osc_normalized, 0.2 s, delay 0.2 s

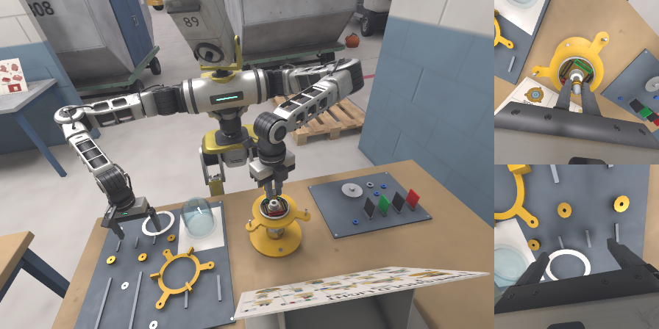R 395 -358 51, 9 1 -100, 1 -100 -1, 110. L 466 77 188, 0 0 -100, -36 93 0, 19. Base. Camera 928 -24 676, -78 6 -63, 16 98 -10

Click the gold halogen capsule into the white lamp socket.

[0.000, 0.000, 0.000, 0.000, 0.000, 0.000, -1.00, -0.001, -0.001, -0.023, 0.000, 0.000, 0.000, 0.99, 0.000, 0.000, 0.000]
